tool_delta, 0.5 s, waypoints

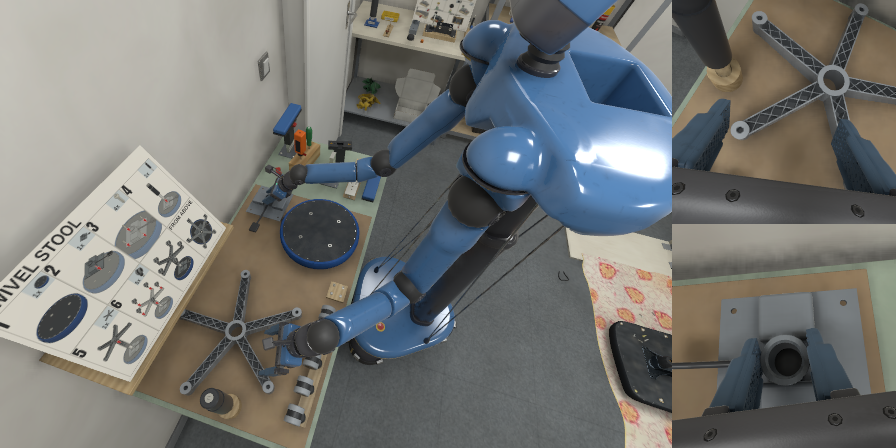R -218 1038 850, -62 78 12, 18 -1 98, 41. L -122 904 196, -64 77 0, 1 0 100, 94. Base. Camera 1129, 6 82 57, 100 -7 0

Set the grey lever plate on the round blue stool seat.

R479479420500502500460 L499500499500500500500 B500500500
